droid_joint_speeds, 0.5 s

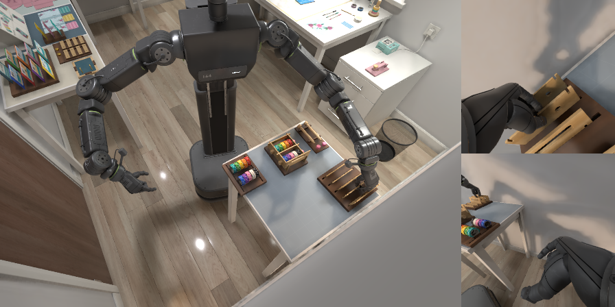R joints 7 69 -19 90 111 -62 -13, 425 -351 112, -35 53 -77, 92 35 -18, 39, tips 12 4 104, 12 74 105, 5 37 62, -8 34 56, -18 33 50. L joints 39 47 -33 60 44 -56 22, 592 478 55, -10 -4 -99, -92 -36 11, 0, tips 12 -32 104, 18 -45 104, 3 -44 104, -8 -34 56, -18 -33 50. Torso joints 779. Base. Camera 906 -140 986, -53 12 -84, 21 98 1

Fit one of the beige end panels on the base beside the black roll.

[0.00, 0.00, 0.00, 0.00, 0.00, 0.00, 0.00, 0.51, 0.000, 0.000, 0.000, 0.000, 0.000, 0.000, 0.000, 0.000, 0.000, 0.000, 0.000, 0.000, 0.000, 0.000, 0.000, -0.05, 0.21, 0.06, 0.64, -0.01, -0.41, 0.31, 1.00, 0.000, 0.000, 0.000, 0.000, 0.000, 0.000, 0.000, 0.000, 0.000, 0.000, 0.000, 0.000, 0.000, 0.000, 0.000, 0.000, 0.000, 0.000, 0.000]
